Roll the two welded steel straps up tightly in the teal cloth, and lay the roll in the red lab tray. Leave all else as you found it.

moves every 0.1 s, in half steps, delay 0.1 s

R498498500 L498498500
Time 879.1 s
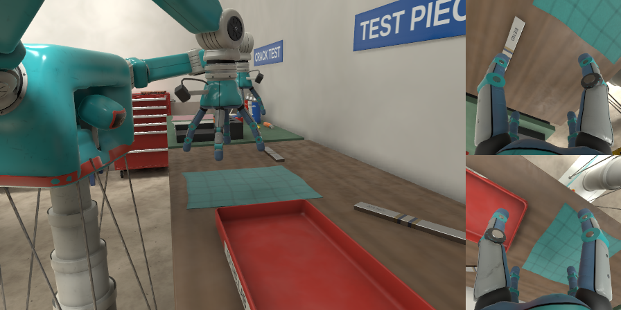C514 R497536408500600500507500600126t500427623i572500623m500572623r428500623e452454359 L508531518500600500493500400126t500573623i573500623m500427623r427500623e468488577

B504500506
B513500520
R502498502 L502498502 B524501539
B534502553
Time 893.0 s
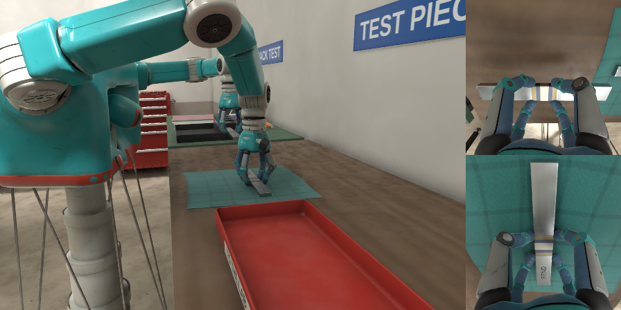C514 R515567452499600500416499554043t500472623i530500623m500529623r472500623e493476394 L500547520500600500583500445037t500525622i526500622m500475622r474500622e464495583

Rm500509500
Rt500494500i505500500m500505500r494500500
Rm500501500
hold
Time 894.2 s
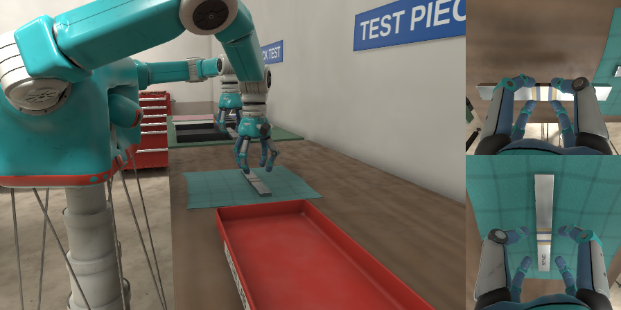C514 R515556451500600500416500554062t500462623i538500623m500538623r462500623e491470391 L500547520500600500583500445037t500525622i526500622m500475622r474500622e465495583

R534466420 L504500440
R539484411 L505502426
R541494405 L506504412
R541494405 L507504402
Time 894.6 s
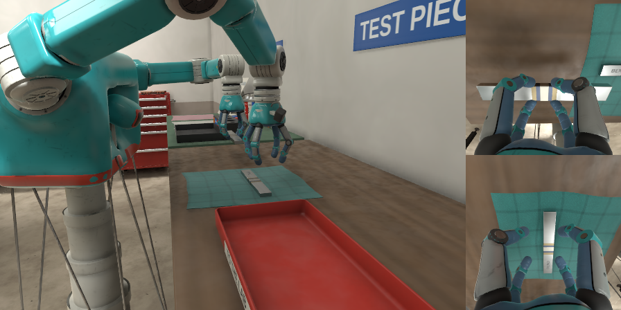C514 R523549435499600500416499554062t500462623i538500623m500538623r462500623e489467377 L501549508500600500584500445037t500525622i526500622m500475622r474500622e472497573

R539494405 L508506398
R539494407 L508504398
R539494407e485506457 L508504398
R539492409 L507504400
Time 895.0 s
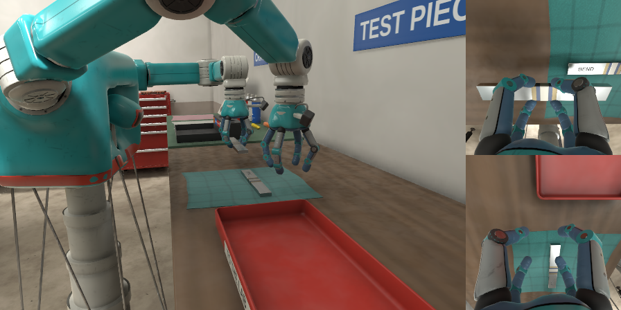C514 R532548415499600500416499554062t500462623i538500623m500538623r462500623e486470364 L504551486500600500584500445037t500525622i526500622m500475622r474500622e482499554

R536494414 L507506400
R532494424 L507504404
R527494438 L506504412
R517494455 L505502426
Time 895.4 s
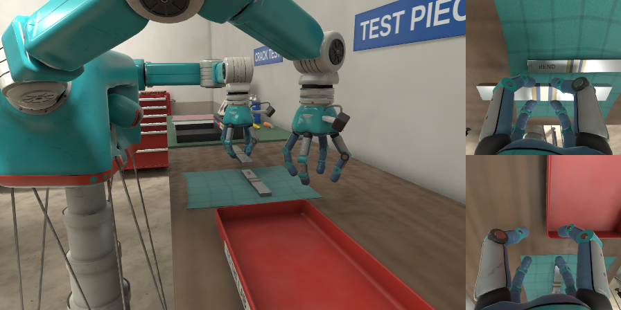C514 R540547396499600500416499554062t500462623i538500623m500538623r462500623e483472357 L506553464500600500584500445037t500525622i526500622m500475622r474500622e485500533

R508494479 L504500442
L503498460
L499496480
hold
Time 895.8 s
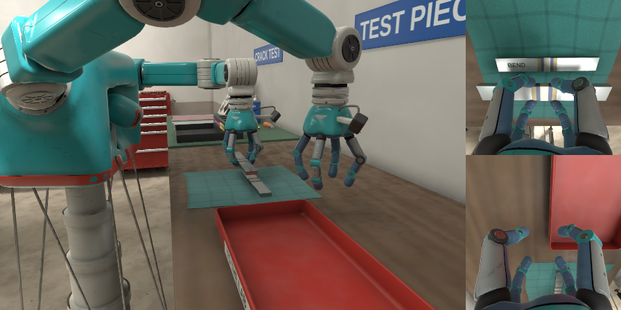C514 R543547390500600500416499554062t500462623i538500623m500538623r462500623e483473355 L508555451500600500583500445037t500525622i526500622m500475622r474500622e485500519

hold
Lt500474486i463501474m500537473
Rt500499501i501500500m500501501r498500501
Rt500492503i512500502m500508502r486500502
Rt500483503i535500499m500520503r468500500
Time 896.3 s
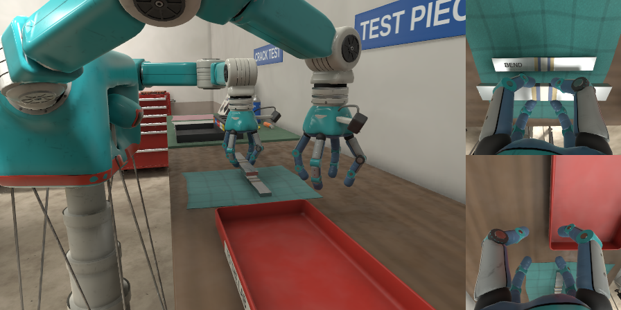C514 R543547390500600500416500554063t500461623i538500623m500538623r461500623e483473355 L508554451500600500583500445037t500525622i526500622m500475622r474500622e485500519

Rt500474501i548500491m500529500r453500492
Rt500475499i546500484m500528498r455500485
Ri528500486r470500485
Rt500489498i514500491r485500489
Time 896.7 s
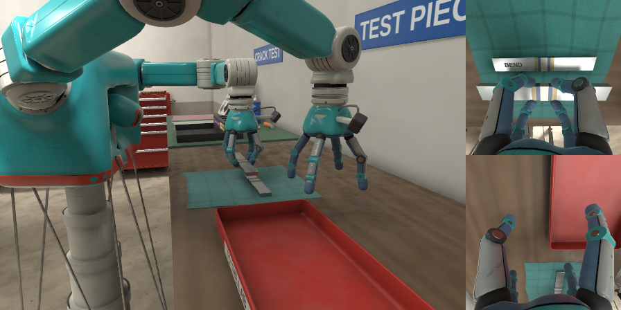C514 R543547390500600500416500554120t500434625i586500616m500567625r414500617e483473355 L508555451500600500583500445037t500525622i526500622m500475622r474500622e485500519

Rt500495498i506500495r493500494
Rt500498499
R498498500500498500500t500507500m500494500 L504498500
R498498502500490500500t500512500i502500498m500488500 L518504503500498500500
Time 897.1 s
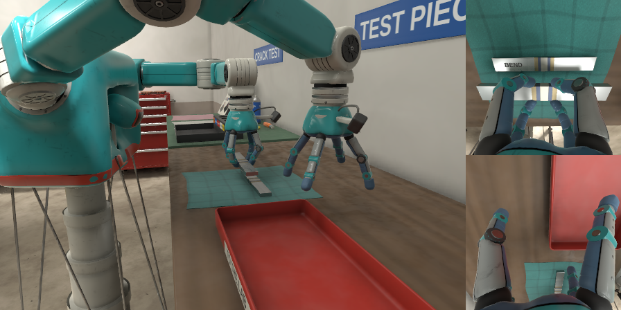C514 R543547390500600500416500554126t500428623i594500611m500572623r404500609e483473355 L508555451500600500583500445037t500525622i526500622m500475622r474500622e485500519

R500498504500482500500t500512500 L530512504
R502498506500478500500t500509499m500490499 L532520504
R501500508500478500500t500506499m500490499 L526526502
R499500508500480500500t500505500m500489500 L514526501
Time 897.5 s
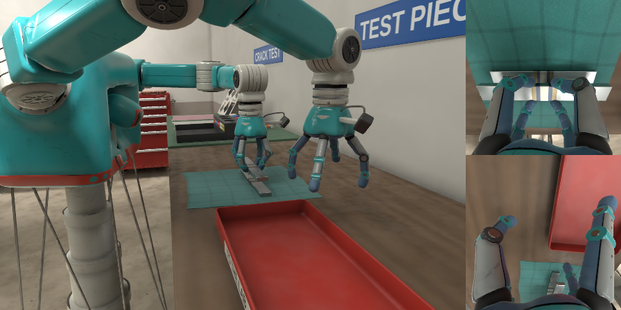C514 R544547391499600500410499543104t500441623i594500611m500559623r404500609e483474356 L514559451500600500584500446037t500525622i526500622m500475622r474500622e485502517

R501498508500480500500t500505500m500488500 L506522500
R501498510500480500500t500506500m500488500 L500514500
R501500510500480500500t500507500m500488500 L498508502t500484493i475500487m500526486r525500487
R501500510500480500500t500508500m500488500 Lt500497499i495500498m500505498r505500498
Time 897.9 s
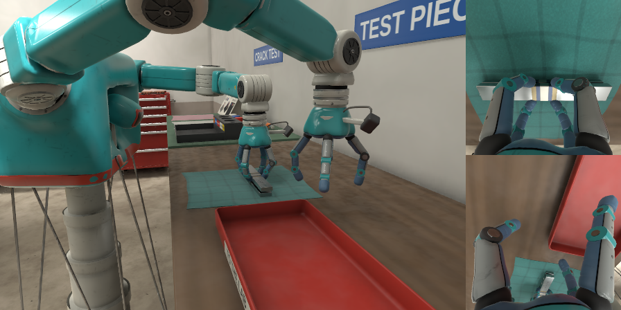C514 R544548394499600500404499528084t500448623i594500611m500545623r404500609e484475357 L516564452500600500584500446037t500525622i526500622m500475622r474500622e484505516

R501500510500478500500t500508500m500488500 L498496500t500501500i501500500m500499500r499500500
R501500510500478498500t500508500m500488500 Lt500502500i502500500m500497500r498500500
R501500508500480498500t500508500m500488500 L498492500t500503500i503500500m500497500r497500500
R503500508500480500500t500512500m500495500 L498484500t500506500i506500500m500494500r494500500
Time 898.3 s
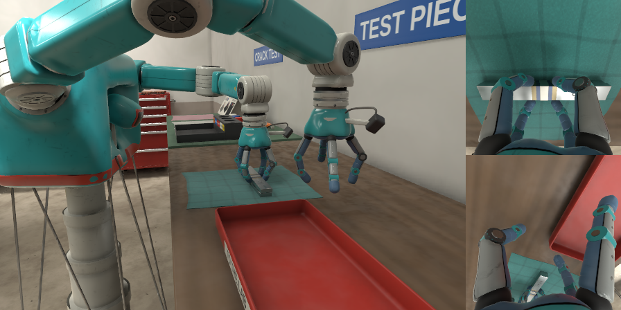C514 R545549396500600500401500513061t500457623i594500611m500532623r404500609e486476358 L516565452500600500584500446043t500528623i528500623m500472623r472500623e484506516

R503498510500480500500t500512500m500494500 L498472502t500510500i510500500m500490500r490500500
R501498510500480500500t500512500 L501462508m500492500
R501500508500480500500t500502499i502500498m500494498 L507456519t500505500i505500500r495500500
R502500506500480500500t500510496i500500499m500482493r503500503 L512458531
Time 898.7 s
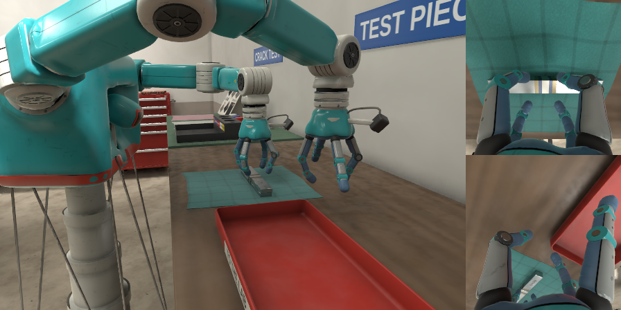C514 R546549398500600500400500497041t500471623i594500611m500526623r404500609e487477360 L516559453500600500584500446061t500537623i537500623m500463623r463500623e484503517

R500498506500480500500t500503500i502500498m500499500r499500500 L515466541
R498498504500478500500t500511497i501500499m500489496r502500502 L517476541
R498498502500482500500t500497502i504500496m500508503r499500499 L512482531
Rt500499501i502500498m500507502 L505490516
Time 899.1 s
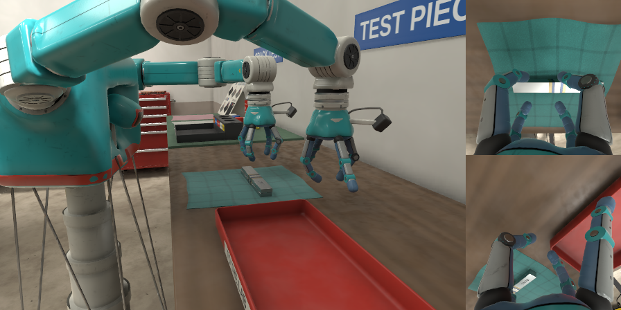C514 R546550399500600500402500482025t500478621i592500612m500517620r405500610e487478361 L520552461500600500584500446062t500538623i538500623m500462623r463500623e485499524

R500496500500498500500t500497502 L500496504
hold
Ri502500498
hold
hold
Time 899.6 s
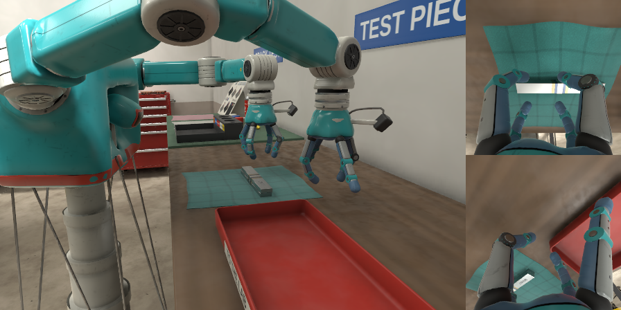C514 R547549399499600500402499480036t500475623i591500613m500525623r406500610e487478361 L520552462500600500584500446063t500538623i538500623m500462623r463500623e485499525

Lt500503501i506500502m500496501r494500502
Lt500514503i519500502m500486503r481500502
Lt500523503i539500497m500474503r459500497
Lt500530499i549500487m500470499r448500485
Li536500488m500477498
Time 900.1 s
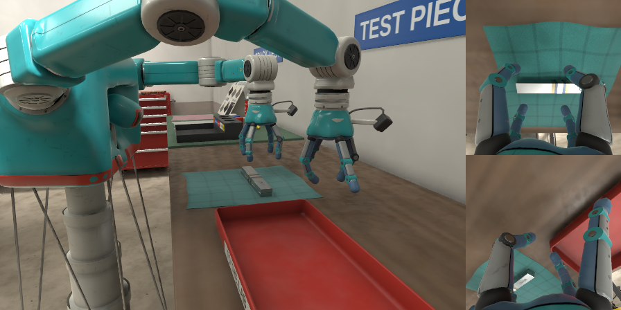C514 R547549399499600500402499480036t500475623i590500614m500525623r405500610e487478361 L520552462500600500584500446096t500554626i562500625m500445626r437500625e485499525

Lt500513497i525500487m500487497r482500490
Lt500505499i512500492r491500493
Li507500494r495500496
Lr496500497
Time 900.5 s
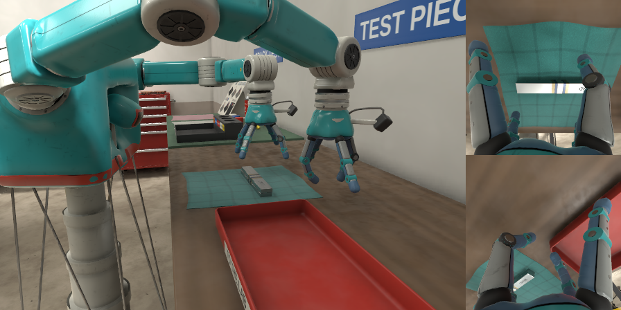C514 R547549399499600500402499480036t500475623i590500614m500525623r405500610e487478361 L520552462500600500584500446126t500572623i595500610m500428623r408500611e485499525

R498498506 L500498504500494500500t500492500m500506500r497500498
R497502516500502500500 L505500512500486500500t500488500m500512500
R498506530 L512504521500478500500t500489500
R499508538500504500500 L518508527500474500500t500491499m500510499
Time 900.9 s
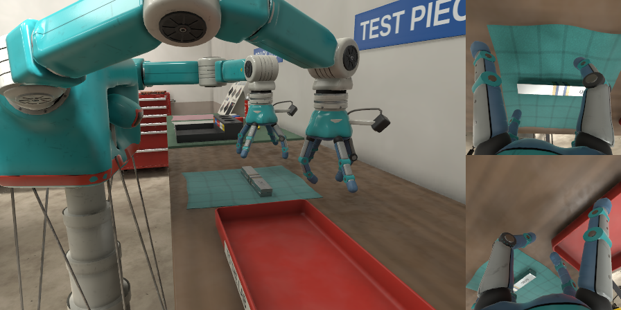C514 R546550401499600500402499480036t500475623i590500614m500525623r405500610e488479362 L521552464500600500588500452115t500564624i593500612m500436624r403500608e485499526

R499510544 L520508532500474500500t500493500m500511500
R498512550500504498500e511500535 L521508536500474498500m500511500
R498512554500504498500 L523508536500476498500t500495500m500512500
R498512554500504500500 L523510538500476500500t500494500m500511500
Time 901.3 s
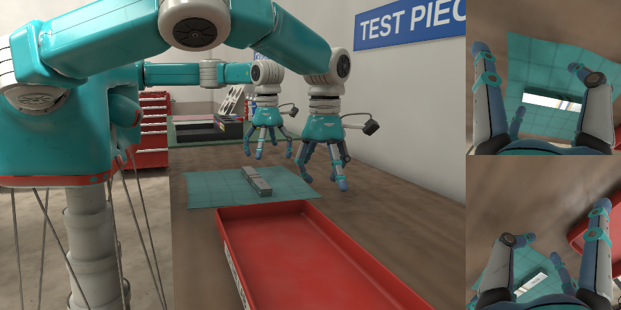C514 R546553411500600500401500483036t500475623i590500614m500525623r405500610e490480368 L526555471500600500595500470095t500556624i593500612m500448623r403500608e486500530

R498514552500504500500 L523510538500474500500t500493500m500512500
R498514552500504500500 L523510536500474500500t500492500m500512500
R498512550 L522508534500474500500t500492500m500512500
R499510544500504500500 L518506531500474500500t500492500m500512500
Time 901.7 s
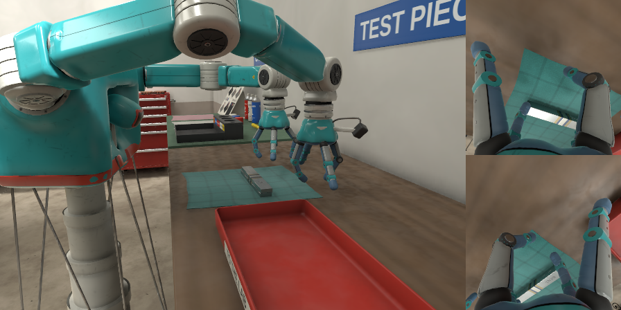C514 R546557423499600499401499486036t500475623i590500614m500525623r405500610e493482377 L531558479500600500599500489073t500547624i593500612m500461623r403500608e485502534

R497508536 L514506525500476500500t500492500m500512500
R498504526500504498500 L511504519500476500500t500488500m500506500
R499502518 L507502513500478500500t500488500m500506500
R499498508500502500500 Lt500487500
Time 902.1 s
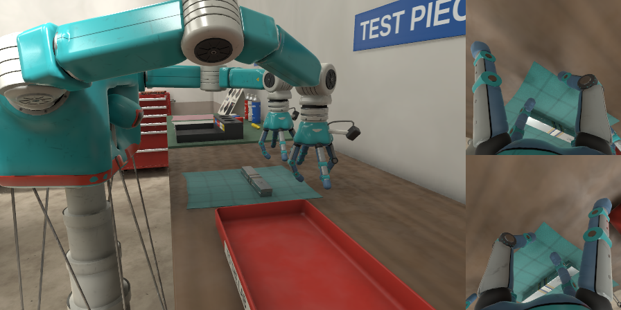C514 R546559430500600499401500489036t500475623i590500614m500525623r405500610e495484383 L535559484500600500600500508051t500536624i593500612m500472623r403500608e485503536

Lt500495498i503500497m500510497r501500501
L498496500t500498500i504500497m500502500
Lt500494498m500507497
R498500500 L500500500t500500501m500497501
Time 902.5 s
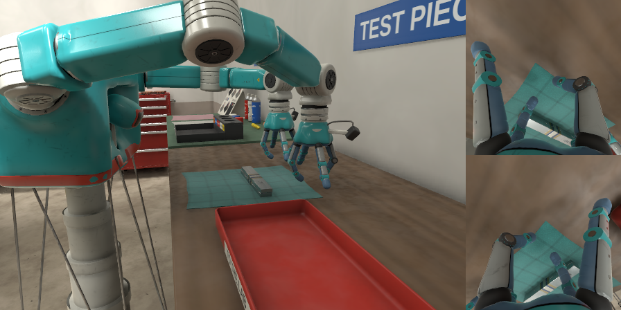C514 R546559431499600499401499489036t500475623i590500614m500525623r405500610e495484384 L535560485500600500599500510037t500528623i593500611m500478622r404500609e485503537

R498510500 L500508500t500497499m500503499
R500520500 L502518500t500500501m500496502r500500499
R500526500 L502526500i502500498m500497501
R500526500 L500528500
